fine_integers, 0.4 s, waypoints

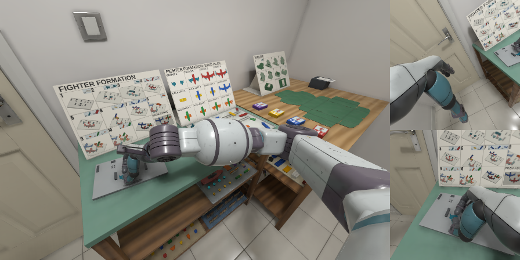R 661 -25 11, 3 53 -85, 99 -13 -5, 1, tips 25 43 134, 27 73 136, 9 56 79. L 541 345 244, 0 0 -100, -100 0 0, 119, tips 22 14 152, 30 -130 154, 6 -130 154. Base. Head -34 36. Camera 250 -48 449, 68 -45 -58, -55 -83 0
66099,-2509,1070,-20297,-17599,-5349,131,2511,4277,13353,2718,7329,13562,858,5568,7906,54069,34546,24388,22212,-22206,0,11900,2155,1359,15193,2991,-12960,15360,582,-13012,15448,0,0,0,-5872,6234

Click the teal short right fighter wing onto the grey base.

66099,-2509,2070,-20383,-17555,-5428,340,2500,4065,13357,2703,7580,13558,858,5468,8207,54171,34508,24382,22207,-22204,1,11900,2155,1359,15193,2991,-12959,15360,582,-13012,15448,-3,21,-1,-5847,6237
